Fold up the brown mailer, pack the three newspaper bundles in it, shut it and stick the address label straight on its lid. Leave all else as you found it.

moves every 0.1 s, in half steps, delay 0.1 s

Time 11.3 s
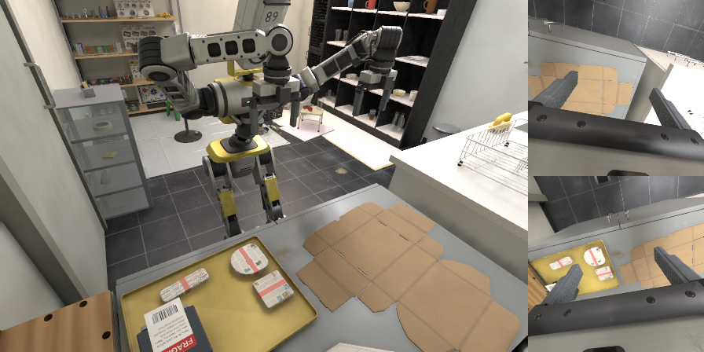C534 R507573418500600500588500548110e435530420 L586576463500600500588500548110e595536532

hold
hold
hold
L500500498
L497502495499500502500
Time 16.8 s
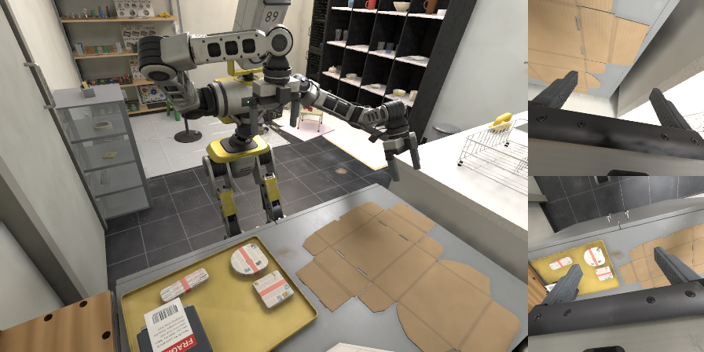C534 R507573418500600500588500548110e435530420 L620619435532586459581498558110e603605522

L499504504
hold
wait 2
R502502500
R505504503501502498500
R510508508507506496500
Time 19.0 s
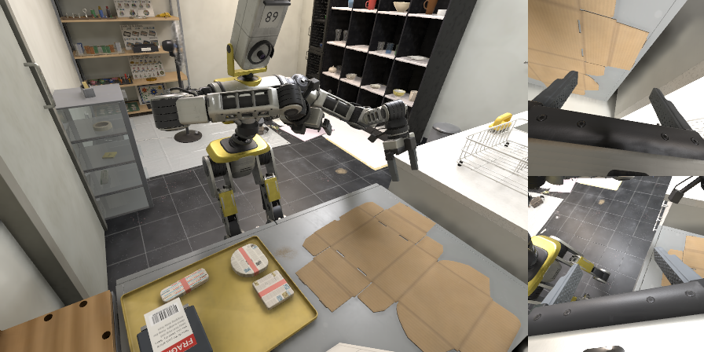C534 R539584446544560567584498446110e443559406 L620620436530586460580500560110e603605522

R551478506592552529500e502578489
R550478492599548534500e502582493
R550482477606546538500e500582498
R552486459611546541500e497582503
R552490434617546539500e496580507
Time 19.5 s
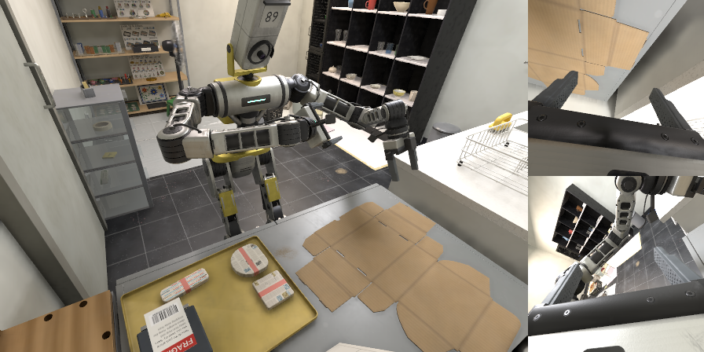C534 R553578447569511572543574448110e444580404 L620619436530586460580500560110e603605522

R551494407622548536500e495576512
R548502385619550533500e497564513
R541508373607552525500
R533514364593552518500
R522520363580552517500
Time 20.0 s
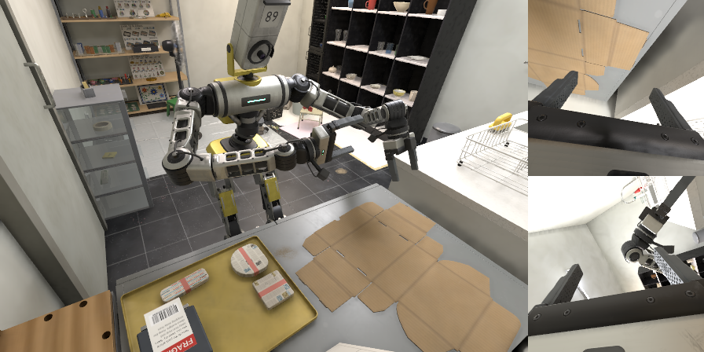C534 R567577420595481524508591540110e443598406 L620620436530586460580500560110e603605522

R509526370570554518500
R499530379562552516500
R489538389558550517500
R479544404554548518500
R472548420550544521500
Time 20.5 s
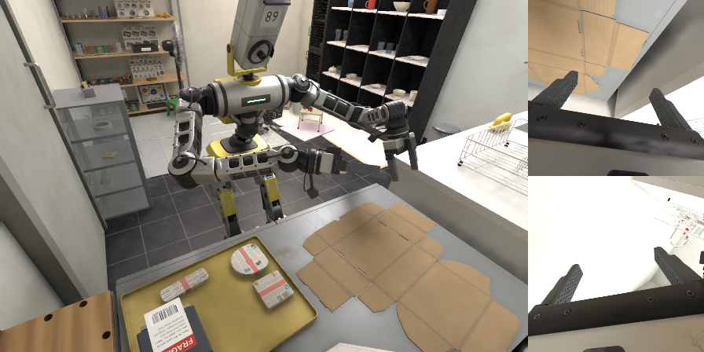C534 R569586385595500467528550582110e446601408 L620620436530586460580500560110e603605522

R465552434548542521500e517498502
R461554450548540519500
R458558465546536520500
R457552477542532521500
R456550490540530521500
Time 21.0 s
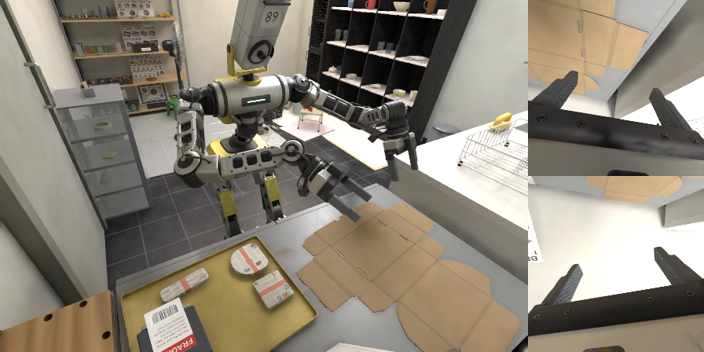C534 R559601369573538443554519582110e450600408 L620620436530586460580500560110e603605522

R456548498538526520500
R458544506536524520500
R461536509531520519500
R464530513527518518500e513500503
R467526516525516517500
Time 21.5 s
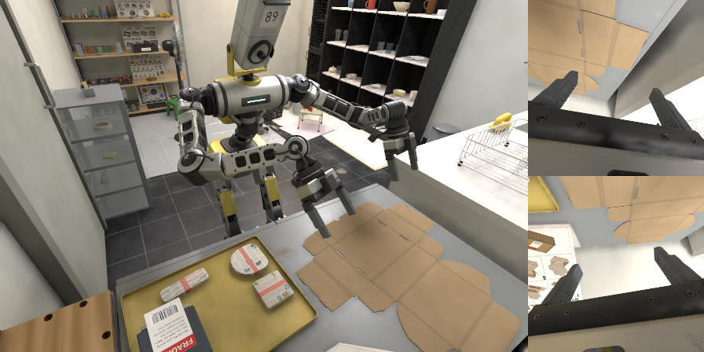C534 R548612368551567446570504571110e453598408 L620619436530586460580500560110e603605522

R471522517522512513500
R475516514517510512500
R479514513515508511500
R486508512512506507500
R489506507508504506500
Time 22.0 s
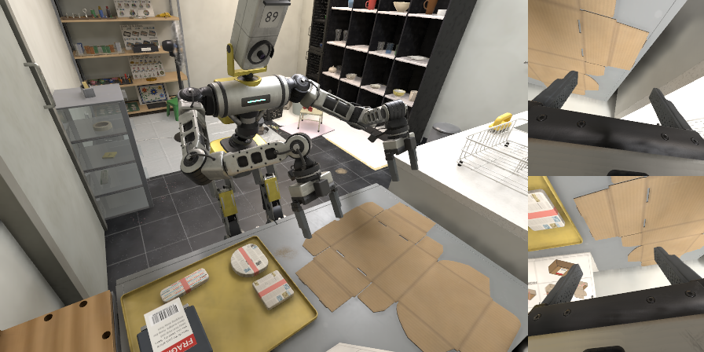C534 R540619373534584457578500562110e455598409 L620620436530586460580500560110e603605522

R493504504
R499502502502502501500
R500500500
hold
hold
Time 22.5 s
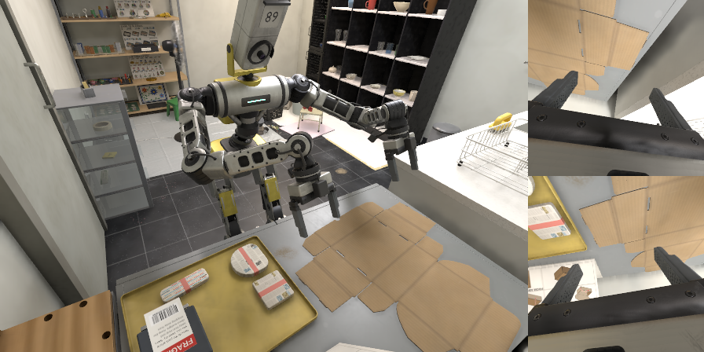C534 R538620374530587460580500560110e456598409 L620620436530586460580500560110e603605522

hold
B505500500
B512500500
B514500500
hold
hold
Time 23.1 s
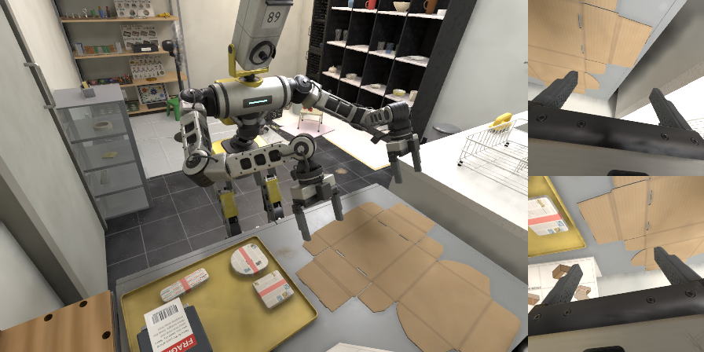C534 R540620370530587460580500560110e458598405 L622620432530587460580500560110e604605518

hold
hold
hold
hold
R503504495498500499465 L503504495500500500465
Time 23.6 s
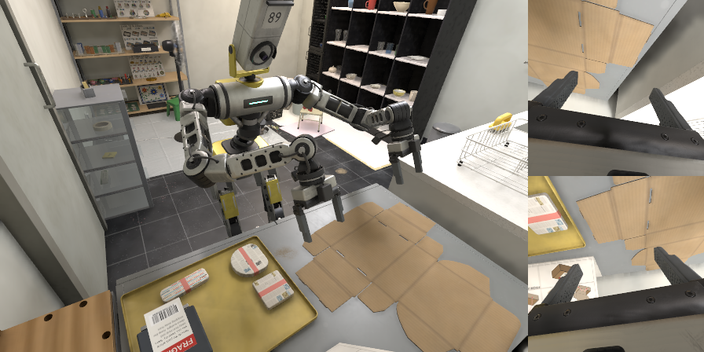C534 R540619370530587460580500560110e458598405 L622620432530586460580500560110e605605518

R521528468492500494500 L523528468
R541554441485500489460 L543554440500500500460
R550566428483500488465 L552566426500500500466
R553566429480500486460 L552566426500502498460
R549566432480500486470 L550566428500502498470
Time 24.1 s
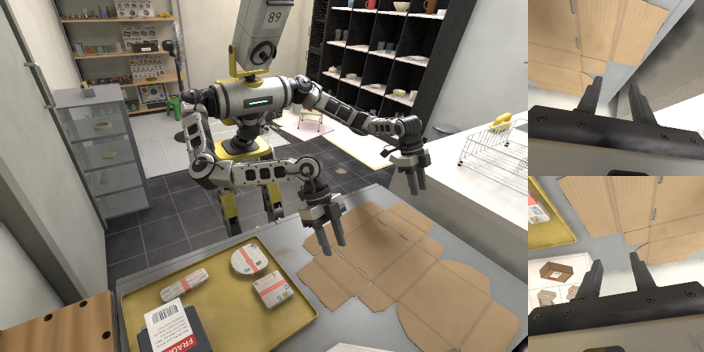C534 R548629360535581453580500560040e461601407 L630629421529587460580500560041e602607509

R546570435483500488485 L547568433500500498487
R537568448487500491500 L537568448
R528566464492500494500 L527568460
R521560474495500495500 L520562472
R511550485 L511550485
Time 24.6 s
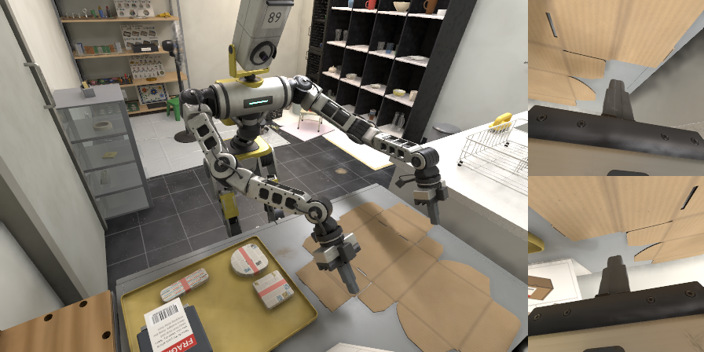C534 R559648344542571443580500560000e475604415 L641648405530587460580500560000e595608492

R501536498 L503538495
R499524502 L499526502
R497516505 L495516505
R492514510 L492512510500500502500
R485512522503502503500 L486510520
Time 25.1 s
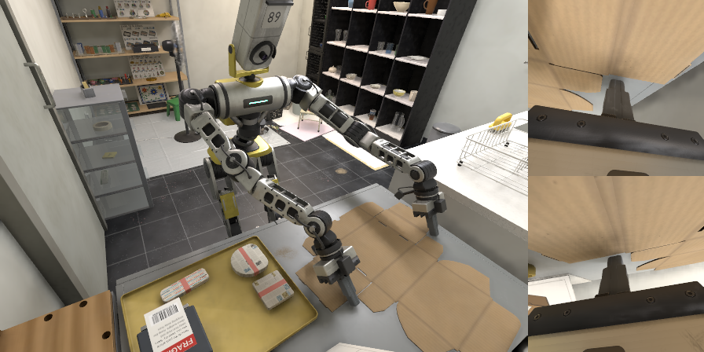C534 R560656343544569442580500560000e481604419 L642657404531586459580500560000e592609490

R473514540507502504500e439534478 L479510534502502501500
R464514554510504506500e431534478 L474510544502504501500
R457514562513506509500 L471510548502504501500
R455514567513506509500 L467510551502504501500
R450514572513506509500 L462510557500506502500e518514574
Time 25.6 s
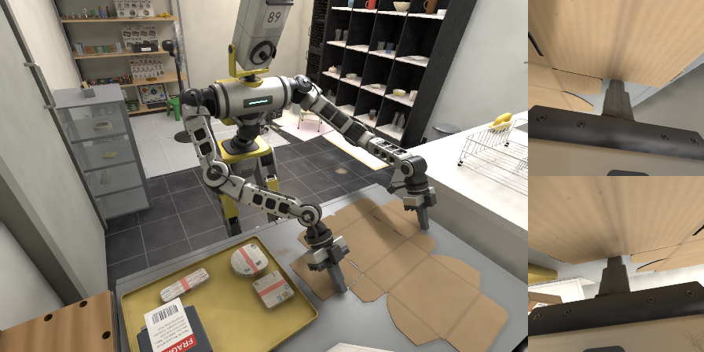C534 R553656353540571443582500558000e466612414 L637657412529586459582500558000e595614501

R445514577515506509500 L457510562502506501500
R441514580515506509500 L453510561502506501500
R439514581515506509500 L453510559502506501500
R437514579515508509500e451516502 L452510557502508501500
R438514575513508509500 L452510555500508502500
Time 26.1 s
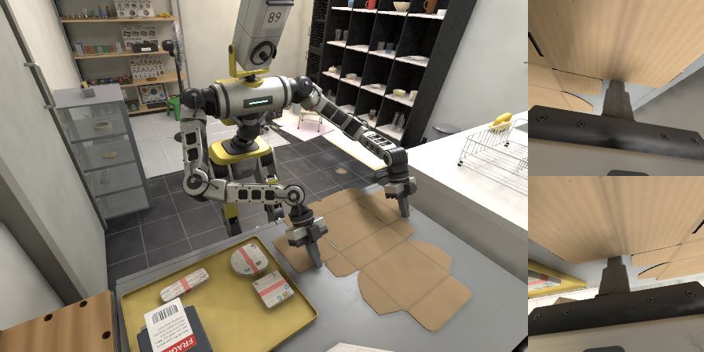C534 R539656372533579448585499553000e450619413 L626657426527586457585500553000e599617520

R442514568513506509500 L453512551502506501500
R447514562512504507500 L454512546505504503500
R452514555510504508500 L459512541505504503500
R461514544508504508500 L465512533505504503500
R476512527 L480512521
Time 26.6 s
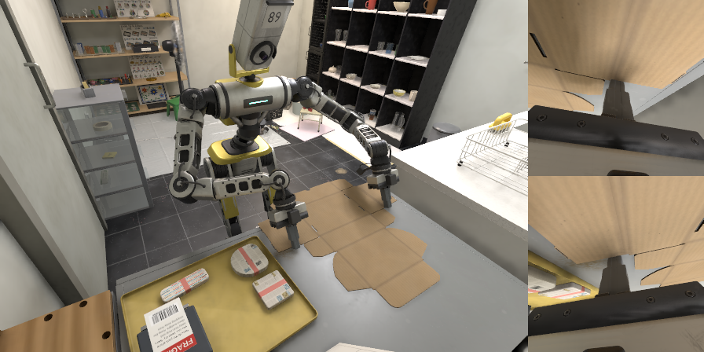C534 R526656388526585454587499549000e440622414 L615657438525586455587500549000e600615534

R488510511 L492508510
R491504498 L501502504
R492488492509504502500 L500488500502504501510
R495456489512510499500 L479460499498512500500
R504442493519516493500 L446446497492522500525
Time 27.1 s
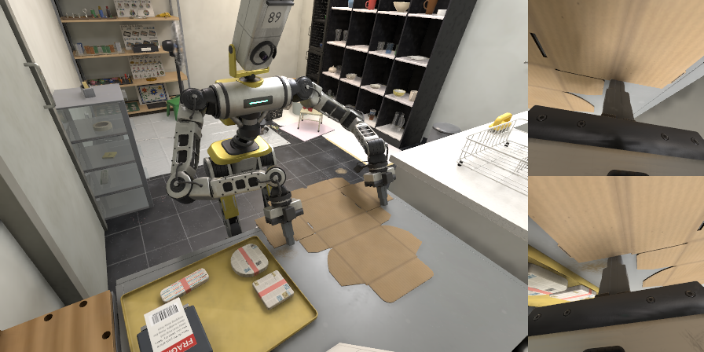C534 R523656390525586456588499547000e438622414 L614656440524586455588500547009e600614536

R511466493530526487500e519488493 L411468497487532499500
R514492490538534480500e516500500 L388494496485540499526
R516504490542538477500 L378504497484544500500
R517508492544540479500 L374506498481546498525
R518508489546542478500 L372508498481548498500
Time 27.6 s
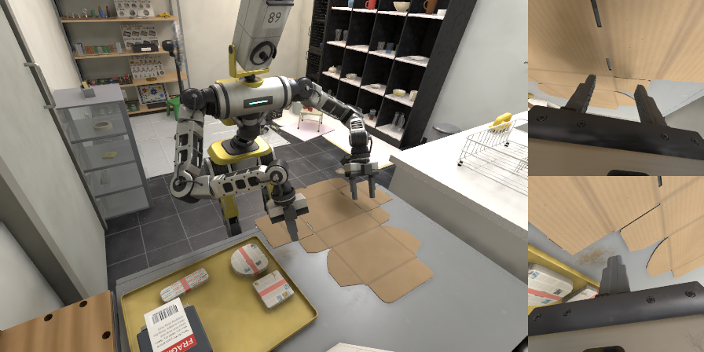C534 R525648387529593476595476519000e443621413 L589649439508580440599503517060e600613542

R520506489546542476500 L372508498483548498525
R520506489544540477500 L370508501483546498500
R520506489544540477500 L391506502485540499500
R520506489544540477500 L443504502492522502500
R519504487544540477500 L485502499
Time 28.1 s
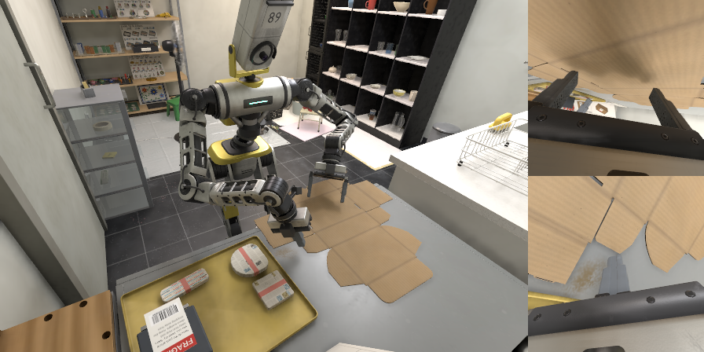C534 R531650385544590503585459467000e447625417 L555651438481569430597500474110e596619542

R519502487544542477500
R519504485544542477500
R521502485544540477500
R520502483544540477500
R520500483544540477500
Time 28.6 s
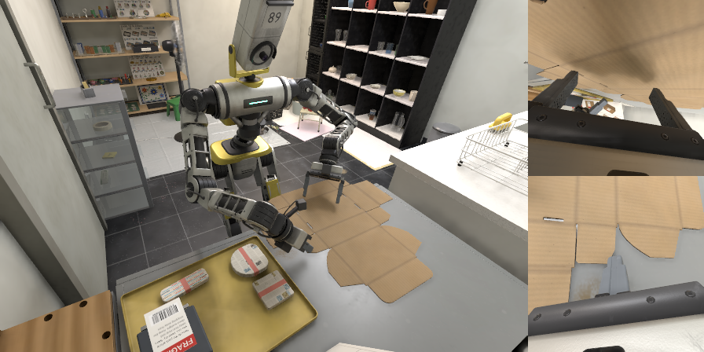C534 R536651381567573517554468422000e451629421 L553651438479568430596500471110e596620542

R520502481544540477500
R520502481544542477500
R515502484536536481500
R508500490520518489500
hold
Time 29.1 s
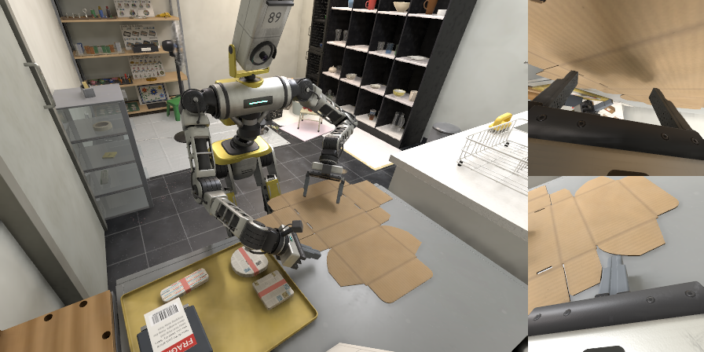C534 R541651376585551514519495402000e454634427 L553651438479568430596500471110e596620542

hold
hold
L504522501
L509542502495500497500
L507532502481500490500
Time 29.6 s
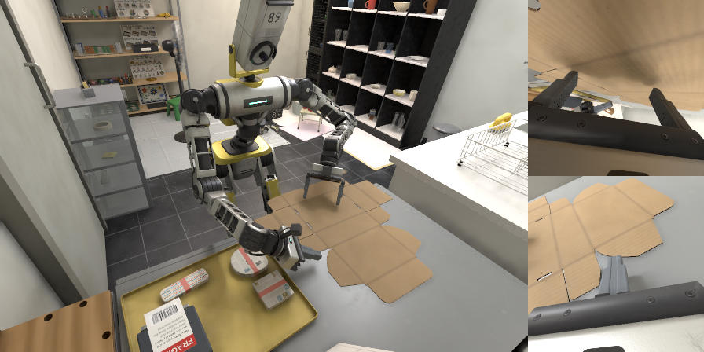C534 R542651375587548513515500401000e454634427 L554653438479568430596500471110e595620542

L503512503465500482500
L499510506459500477500
R507500502 L499510504461500477500
R537500518502494491500 L500510502478498485500
R568500533504486483500
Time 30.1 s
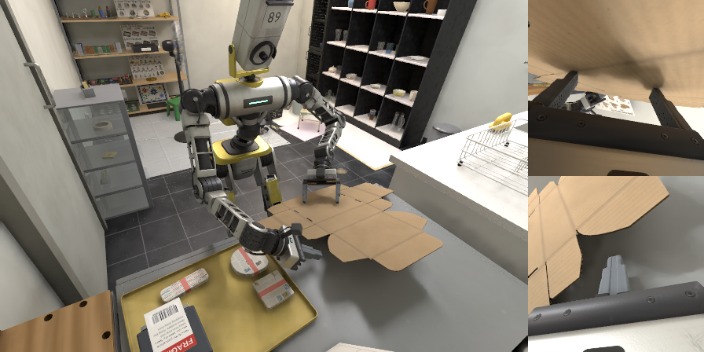C534 R543651376587547514516500401000e454634427 L553655440488543411593475475110e587625555

R577502539504478483500
R569498537503476485500 L506512499506498499500
R540478527502478491500 L505514497518498506500
R512460522503480495500 L507516494532498513500
R495460520501482498500 L509518496541500517500
